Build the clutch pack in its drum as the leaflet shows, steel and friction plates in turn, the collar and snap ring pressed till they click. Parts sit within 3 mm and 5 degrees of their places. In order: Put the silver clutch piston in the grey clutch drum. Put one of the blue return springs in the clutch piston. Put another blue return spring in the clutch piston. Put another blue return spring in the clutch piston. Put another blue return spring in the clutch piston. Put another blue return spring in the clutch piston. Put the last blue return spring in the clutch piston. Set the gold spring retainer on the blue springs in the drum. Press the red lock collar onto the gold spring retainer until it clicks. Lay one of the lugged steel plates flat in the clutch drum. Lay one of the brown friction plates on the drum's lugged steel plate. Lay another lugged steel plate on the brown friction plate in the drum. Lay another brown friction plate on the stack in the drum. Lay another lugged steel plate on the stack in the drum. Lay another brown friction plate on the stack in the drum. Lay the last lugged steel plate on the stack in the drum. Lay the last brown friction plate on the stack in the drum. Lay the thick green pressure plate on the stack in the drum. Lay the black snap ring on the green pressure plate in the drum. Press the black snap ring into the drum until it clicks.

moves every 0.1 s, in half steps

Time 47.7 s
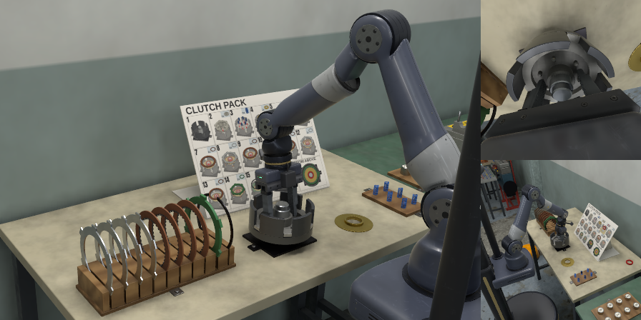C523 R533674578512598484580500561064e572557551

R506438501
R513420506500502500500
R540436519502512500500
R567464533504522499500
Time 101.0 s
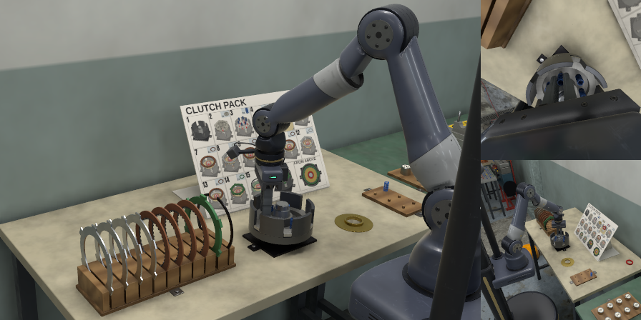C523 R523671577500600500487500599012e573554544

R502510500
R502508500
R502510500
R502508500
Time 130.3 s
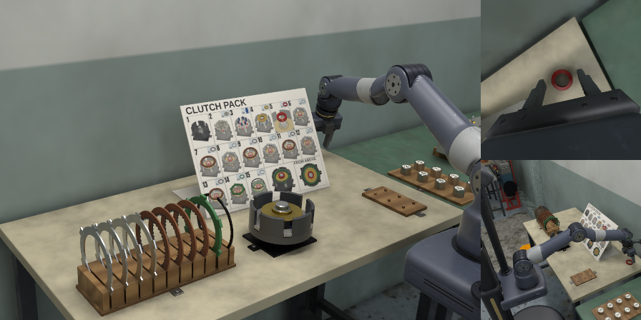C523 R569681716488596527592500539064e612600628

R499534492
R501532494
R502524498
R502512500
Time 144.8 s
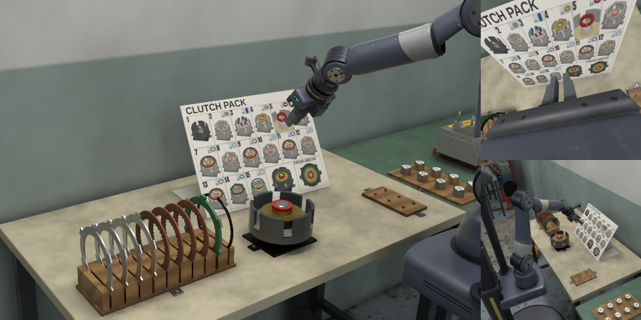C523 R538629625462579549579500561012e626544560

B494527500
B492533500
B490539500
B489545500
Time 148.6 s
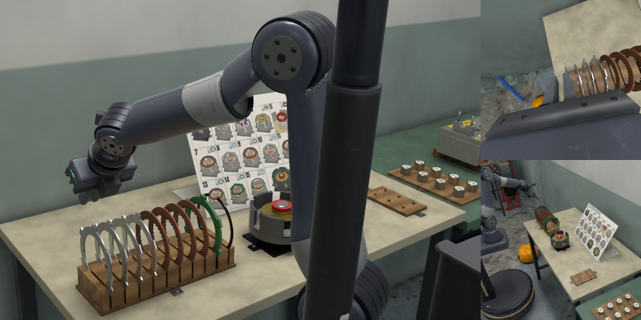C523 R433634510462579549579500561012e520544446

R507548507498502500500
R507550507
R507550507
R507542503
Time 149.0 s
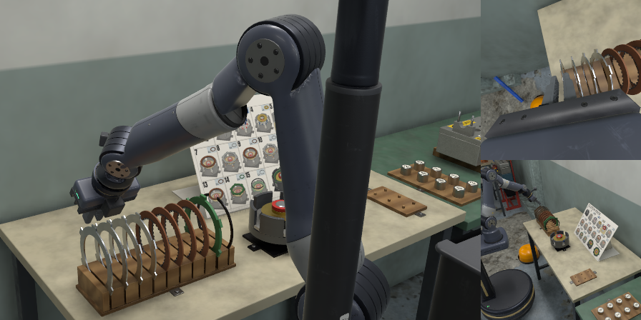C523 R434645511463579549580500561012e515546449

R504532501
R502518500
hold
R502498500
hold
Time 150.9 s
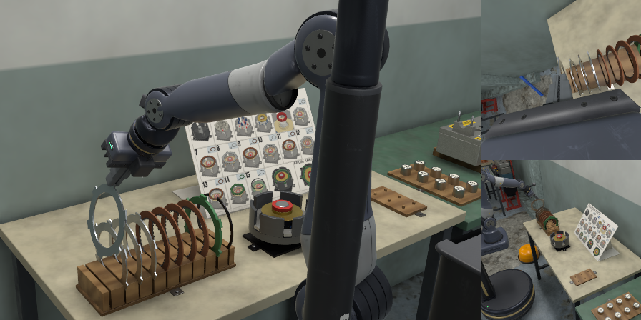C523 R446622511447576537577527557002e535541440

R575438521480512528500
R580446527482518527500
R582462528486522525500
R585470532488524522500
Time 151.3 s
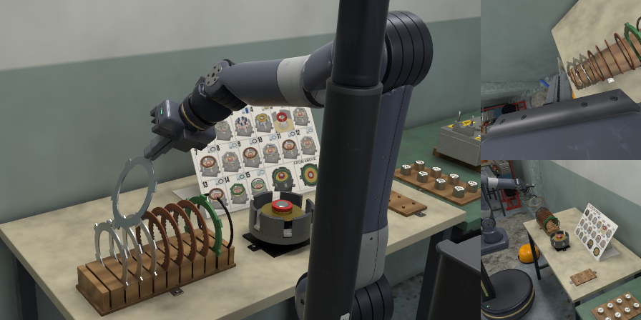C523 R463611516436569534575549544002e544541431

R588480537488524524500
R593488543488526524500
R595498546488526524500
R594506549490524524500
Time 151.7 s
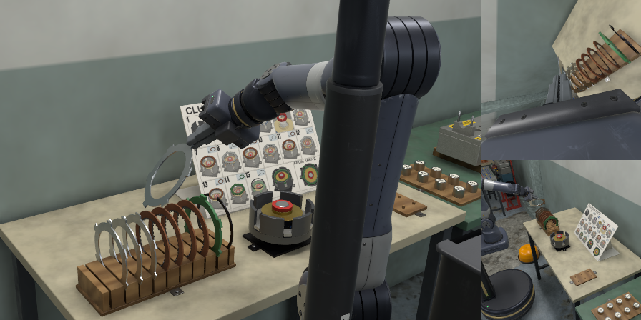C523 R483608525431560540571566525002e544541426

R594516553492524524500
R591522553494524523500
R589530556494522523500
R587534556496520523500
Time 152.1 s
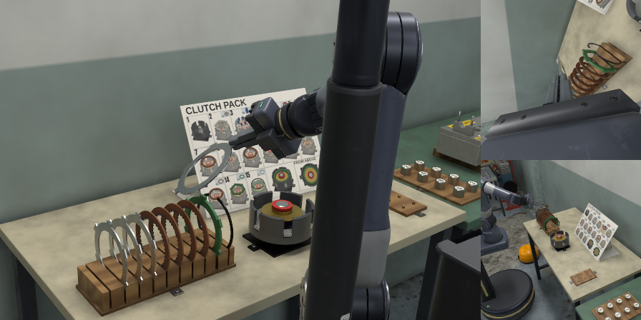C523 R502612537428549550561579510002e542541435

R587542556498522523500
R581546555498522523500
R576550554498520523500
R574552554500520522500
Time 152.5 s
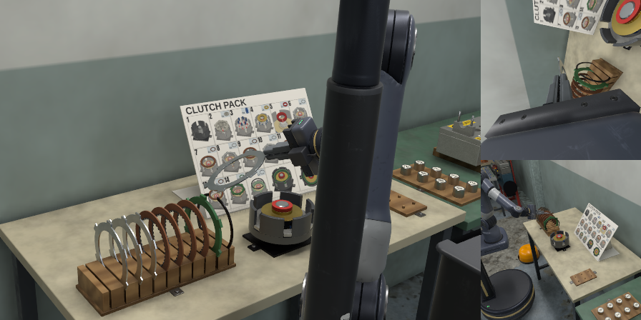C523 R521622549429537560547588500002e547543453

R574556554500520522500
R570560553500520522500
R568566553502520524500
R564570550504522524500
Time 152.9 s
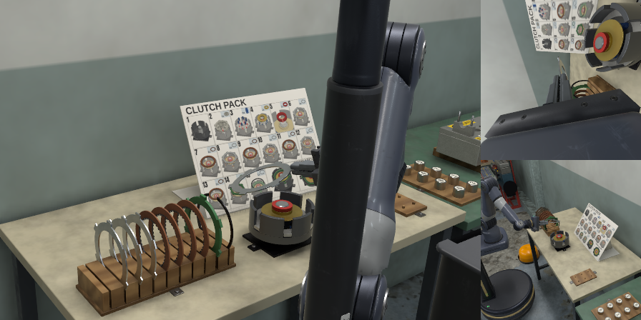C523 R536635561434525571531595495002e558551474

R561574548504522526500
R557576545506524525500
R549576538506524525500
R538572530506522523500
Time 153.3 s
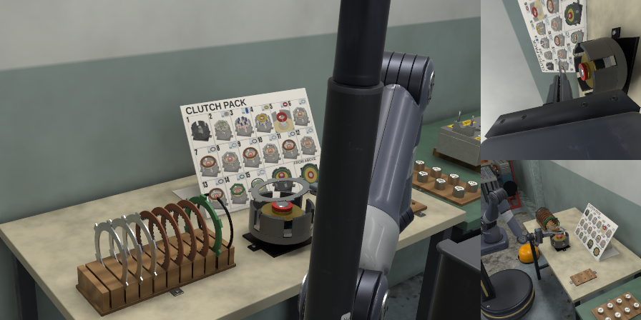C523 R549651571444511582512599496002e568567492

R525556518507516519500
R512532508506510511500
R504516501503506506500
hold
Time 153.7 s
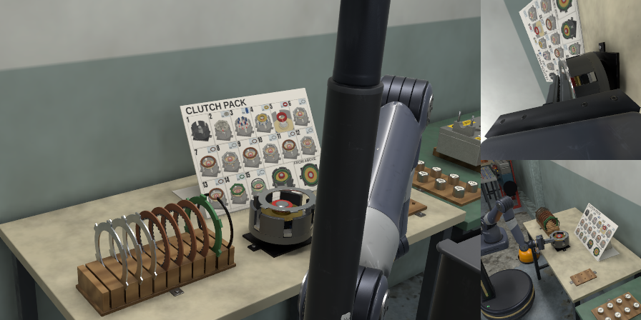C523 R553660574451503587503600499002e572578501

R500498498500500502500
hold
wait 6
R496498499
hold
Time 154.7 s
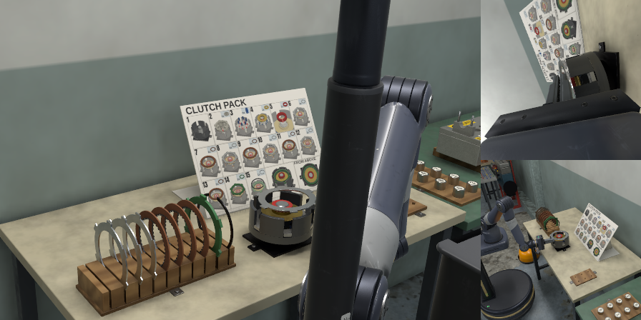C523 R552660574451502587502600498002e572578501

hold
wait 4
R495498497500500502500
R489500496
R487500496501498504500
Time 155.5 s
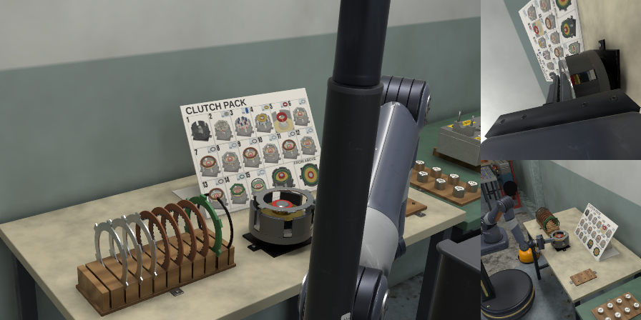C523 R551660573451502587502600498002e571578501

R489500496
R493500497
hold
hold
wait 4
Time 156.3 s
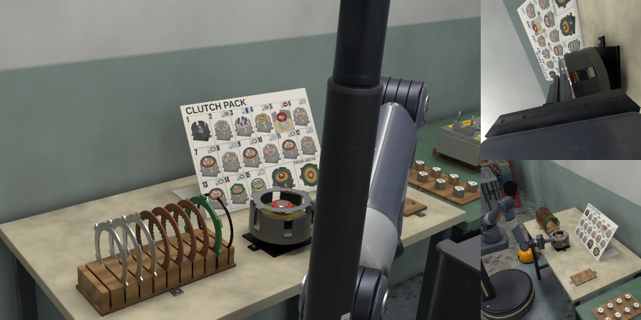C523 R550661573451502587501600498002e571578502

R502500498502500502500
R504502497503500506500
R505504495503500508500
R504508497
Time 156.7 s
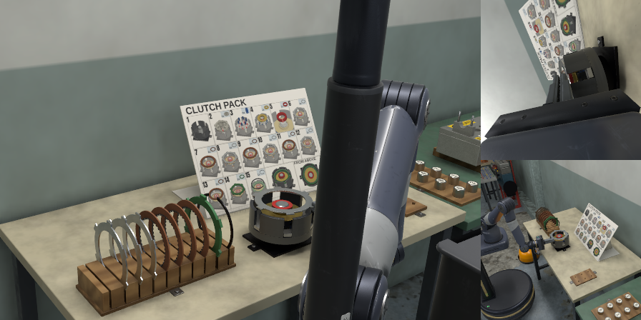C523 R550662572451499587498600500002e572580503

R500508498
R496506501
R496504501
R498506500500500500500
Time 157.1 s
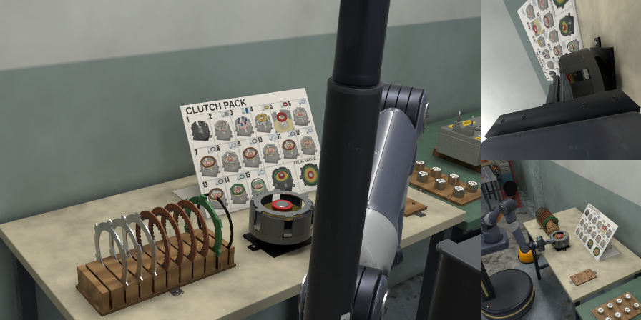C523 R550664573451499587498600500002e572582504

R500508498
R500508498500500498500
R500508498
R500510498500500498500
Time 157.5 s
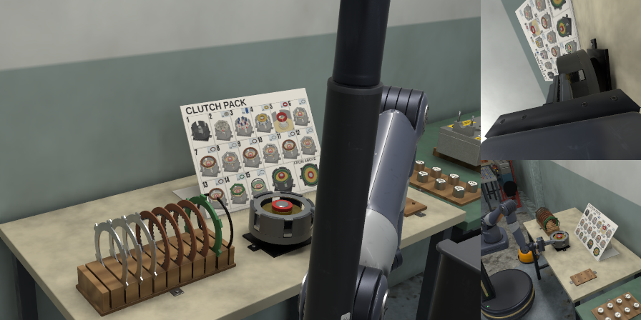C523 R550666573451500587499600499002e572583505

R500510498
R500508498
R500508498500500500500
R500508498500500498500
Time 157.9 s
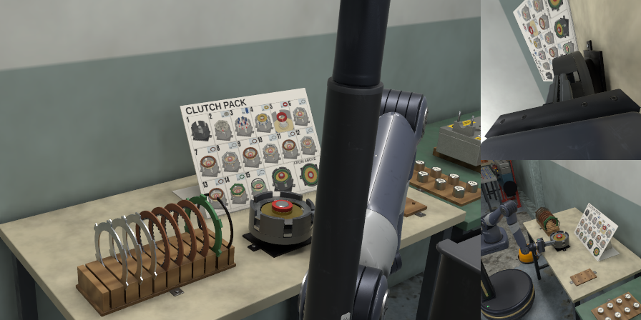C523 R550668573451501587500600499002e573585506

R500510498
R500510498
R500508498500500500500
hold
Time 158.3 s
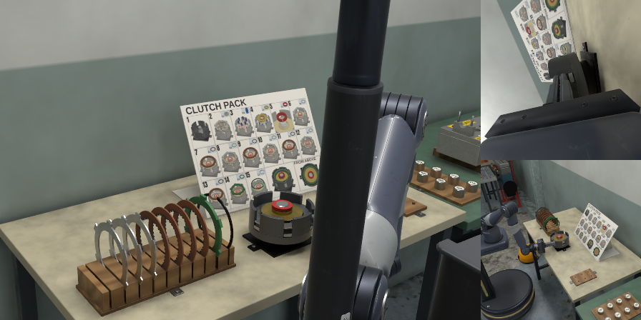C523 R550670573451502587502600498002e573586507

hold
hold
R500498498500500500510
R500498498500500500508
hold
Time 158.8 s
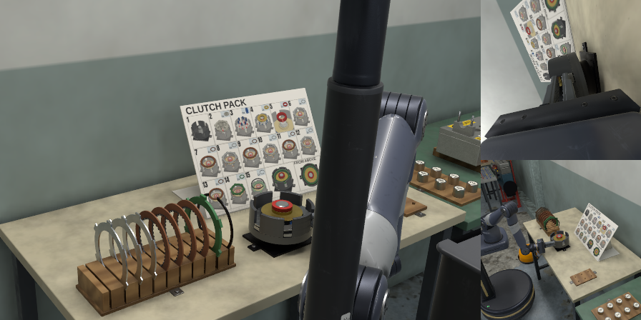C523 R550670573451503587502600498010e573586507

hold
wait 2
R511498494
R522494488
R526478485501496494500
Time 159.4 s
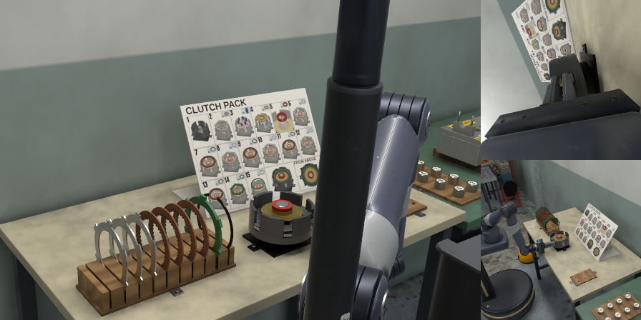C523 R552670572451502587502600498010e575586506

R518464485502492487500
R503456483504488477500
R485456484505484469500
R471454483504484467500
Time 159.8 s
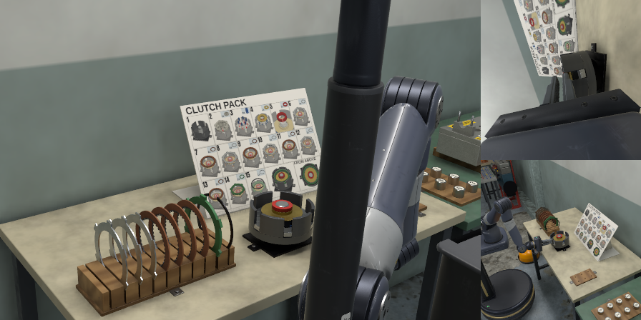C523 R553662569445509583517598501010e575576498

R460452481504482467500
R449450476504482467500
R439450474504482465500
R426452472504482465500
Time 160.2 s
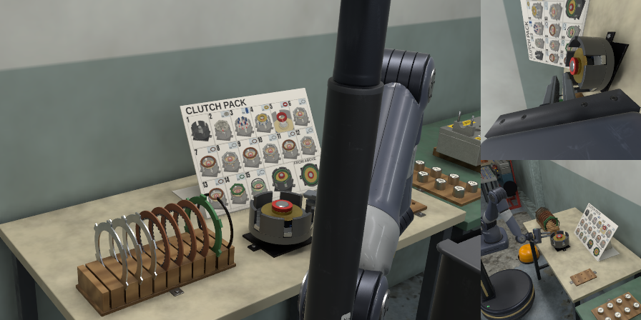C523 R543651564438521576541591508010e565562488

R417454468504482467500
R409458465504482467500
R404460462504482467500
R402466460505482469500
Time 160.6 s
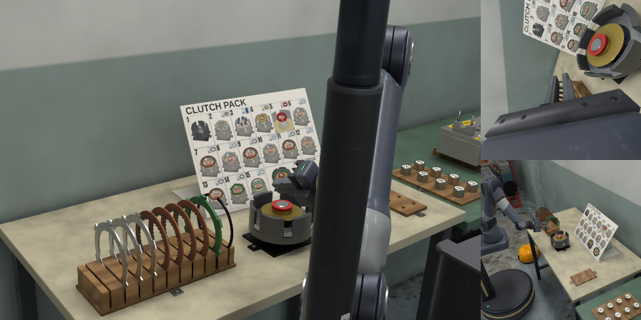C523 R523642557436535568561577518010e551550473

R400470461505482469500
R396474461505484469500
R398480461505484471500
R400486461503484471500
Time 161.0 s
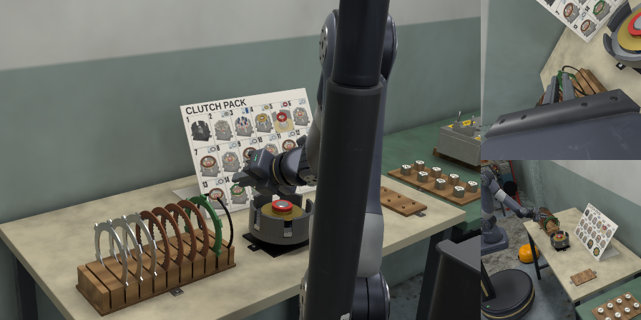C523 R501637548438548562574560528010e541544458

R400490461503484469500
R400494461505482469500
R402498460504482467500
R421502467503484471500
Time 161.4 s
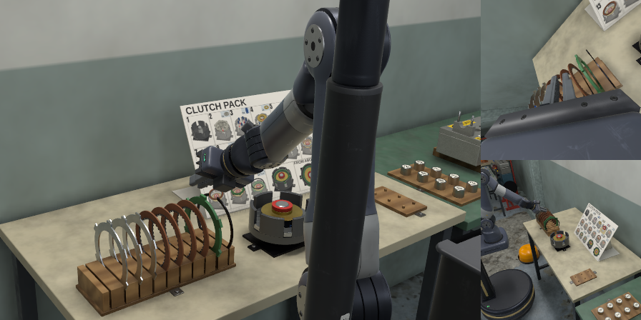C523 R479636540444561556583540540010e535542450

R441502476504486477500
R452506480502488479500
R454508480502488479500
R458512481502488479500
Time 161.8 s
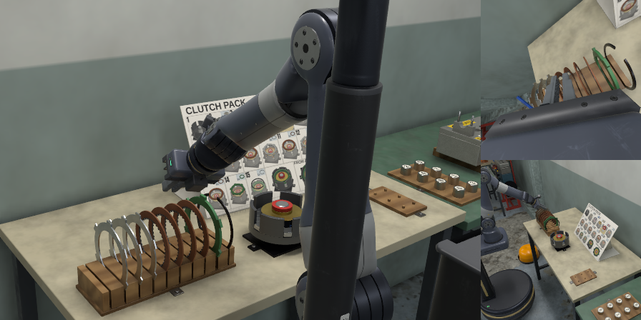C523 R467637535450569552584525548010e532543450

R462514482502488477500
R469518485503486473500
R476522488503486471500
R486520492504488475500
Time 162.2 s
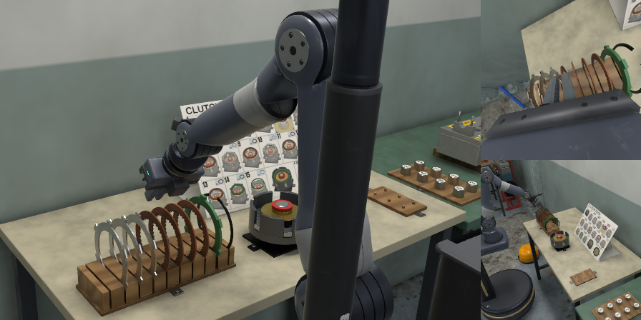C523 R460642532459577549582507557010e527544452

R496512499503492483500
R502506500501496492500
R502502500500498498500
hold
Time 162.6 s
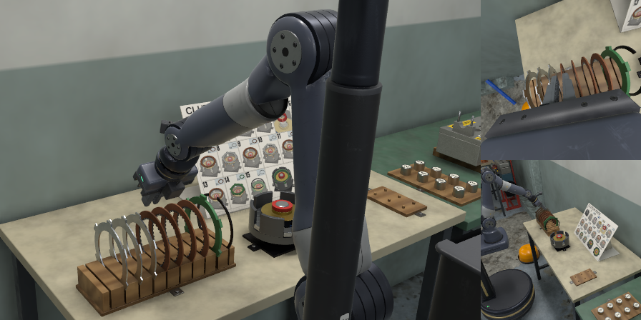C523 R459643531463579549580500560010e525545453

hold
hold
hold
hold
R502500500
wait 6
R502512500500500500503
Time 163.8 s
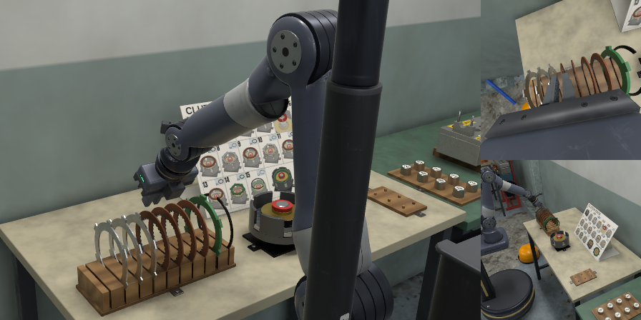C523 R459644531463579549580500560010e525545453

R502526500
R500532502
R502528500
R502516500
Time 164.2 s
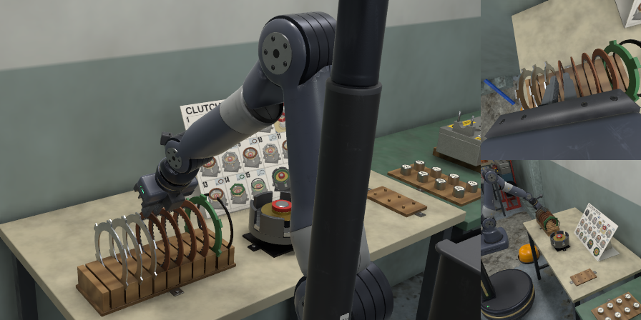C523 R459650531463579549580500560013e522546457

R502506500
hold
hold
R502498500500500500487
hold
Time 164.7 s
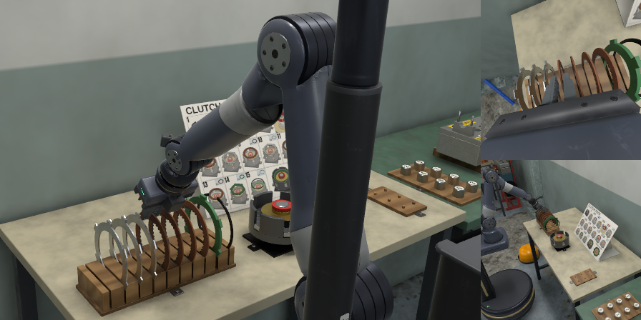C523 R459650531463579549580500560009e522546457

hold
hold
hold
hold
R502484500
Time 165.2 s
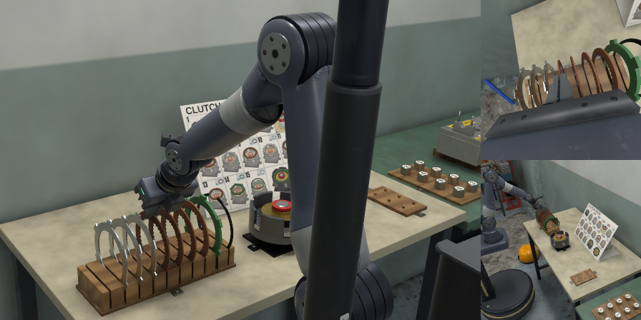C523 R459650531463579549580500560002e522546457

R504464497498500502500
R513436496495500507500
R523416494490500514500
R535412494483500521500
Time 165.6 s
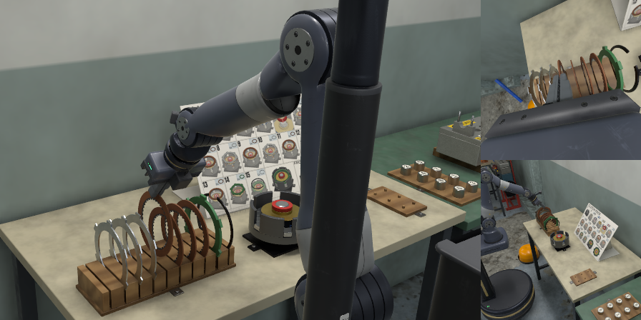C523 R463636530457579544579509560002e529543450

R546414496480500526500
R553420503479502528500
R558424506479506530500
R563434511480512528500
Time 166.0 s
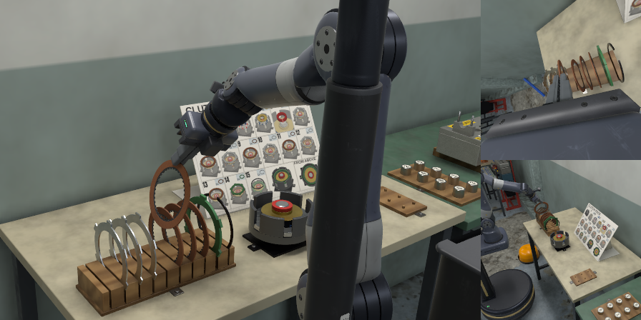C523 R474619531441574534576535554002e539541441

R564446515484518525500
R564460519486522525500
R567470521486524523500
R569480524488524522500
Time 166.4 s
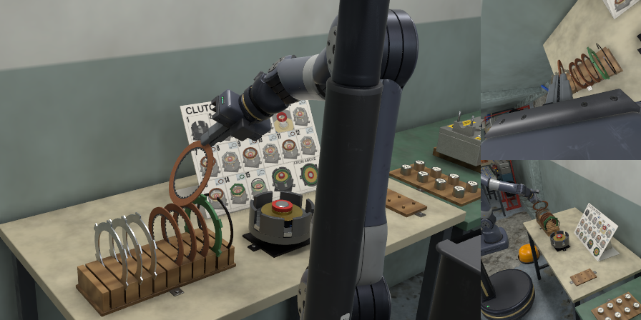C523 R488610535434566536575554537002e541541437

R572486530488526524500
R575496534490526524500
R573504536492524524500
R574514540492524526500
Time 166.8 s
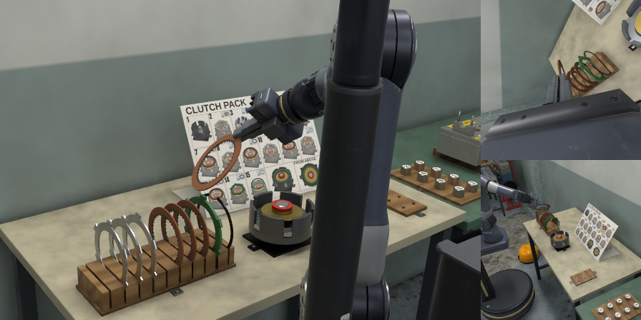C523 R504610542430556544569570519002e542541439

R575524544492526526500
R573532546494526525500
R573538546497524527500
R571548548499524527500
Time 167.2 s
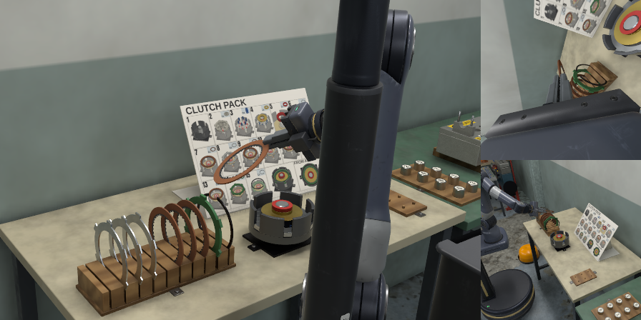C523 R520617553429544555555583505002e546542451

R570558551499526527500
R565564549499526527500
R563570548501524526500
R557572545503524526500
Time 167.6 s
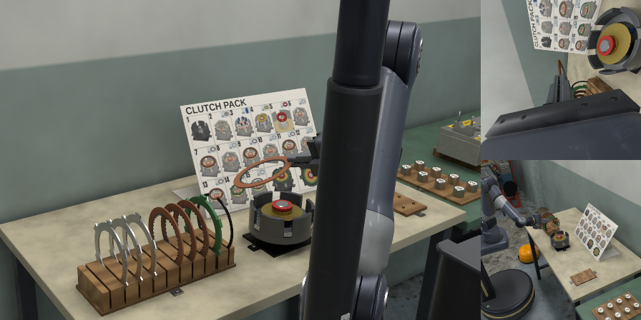C523 R534632564433530568538593496002e554549469

R552576544503524526500
R547580538504524526500
R543582535506524525500
R535580528506524525500
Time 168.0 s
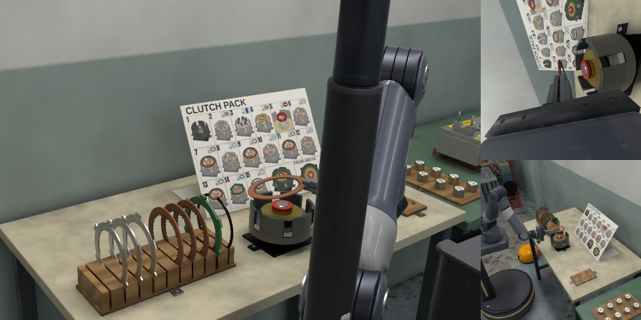C523 R544649572442515580518598494002e564562489

R528574521506522523500
R517554513505518517500
R507534505504512511500
R502514500
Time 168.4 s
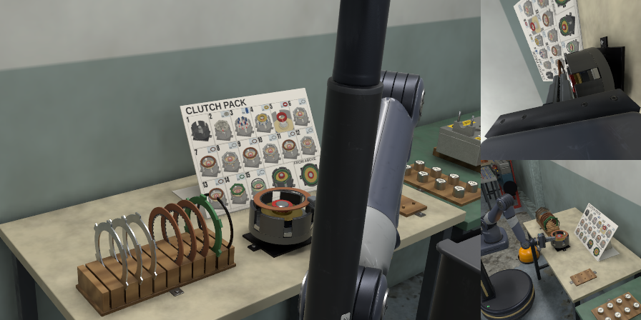C523 R548660575451506587506600496002e568575500

hold
hold
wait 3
R498498498
hold
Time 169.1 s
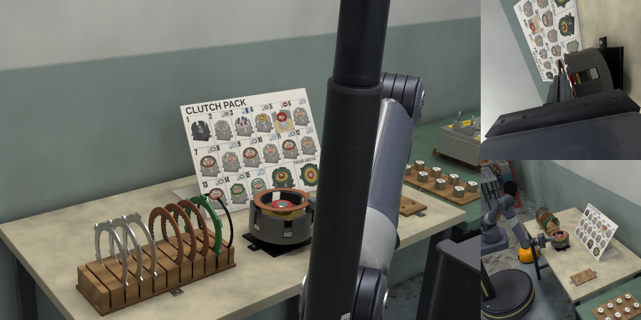C523 R548660575451506587506600496002e568576501

hold
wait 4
R498502500501500496500
R498502500500500490500
R498502500498500486500
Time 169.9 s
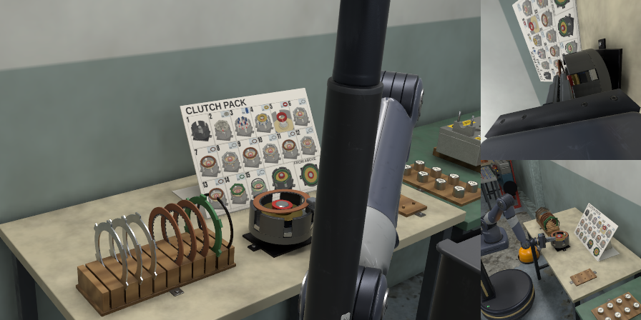C523 R547661575451509587511599496002e568575501

R496500499495500485500
R496502499493500483500
R494504501491500483500
R492504501491500481500
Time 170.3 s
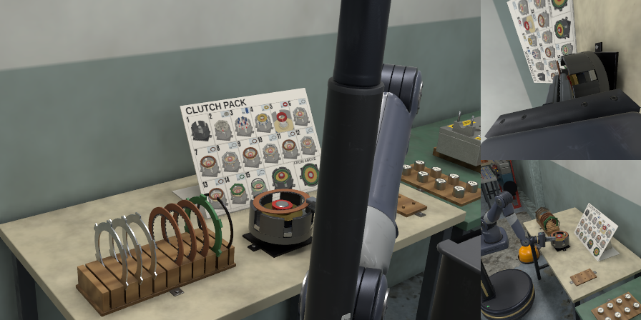C523 R547661575453518586522597492003e566572498

R490504502493500481500
R490504502
R490504504497498494500
hold
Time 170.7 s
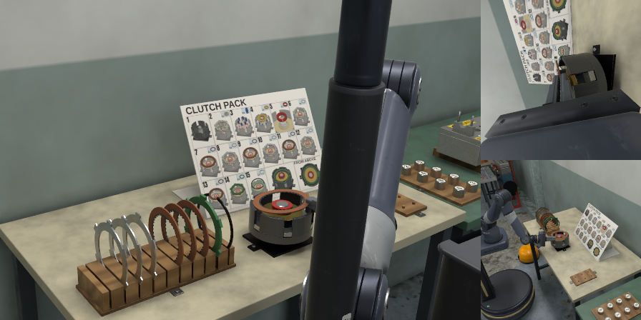C523 R547661575454522586527596490003e564569496

R490504502
R500500498500500500500
R504498497
hold
